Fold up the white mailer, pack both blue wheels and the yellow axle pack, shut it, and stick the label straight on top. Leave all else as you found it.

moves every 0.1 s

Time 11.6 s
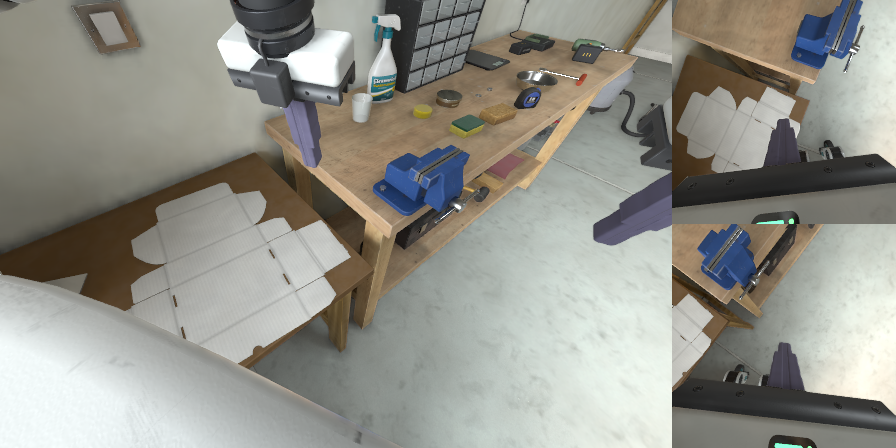C550 R578562296509597522593500462000e621508226 L490562332509597522593500462000e409509312 E522550

B501500506
B499500515
B500500525
L499501501 B500500535
R499500501 B501499545
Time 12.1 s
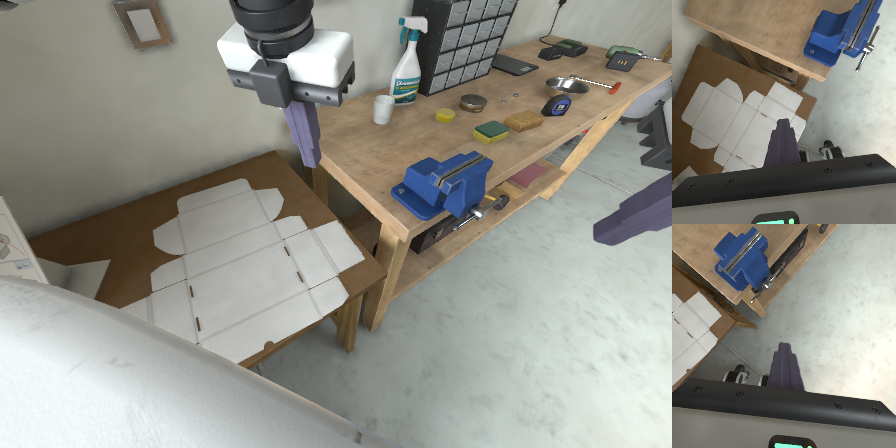C550 R578562296509597523593500462000e621508224 L489562332509597523593500462000e411509314 E522550

B500499554
L499500500 B500500561
B500501567
B501500572
B500500576
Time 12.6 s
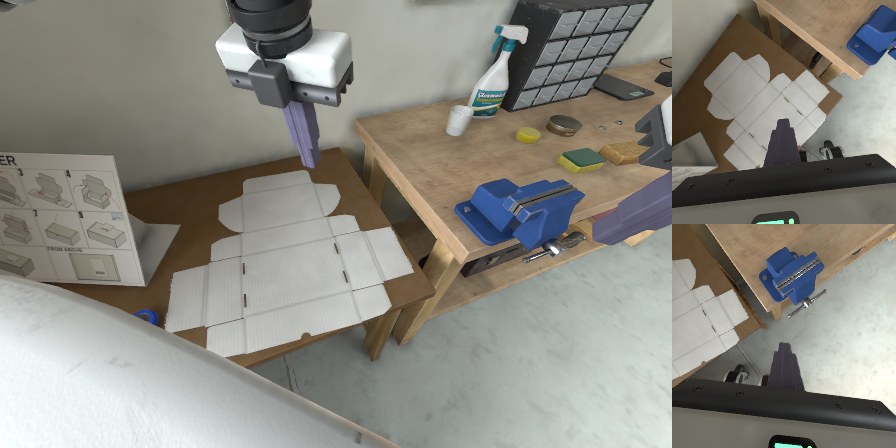C550 R577562296509597523593500462000e621508222 L489562332509597523593500462000e412509315 E522550

R500500500 L500500500500499500500 B500500578
B500500579
B500500579
B500500576
B500500573
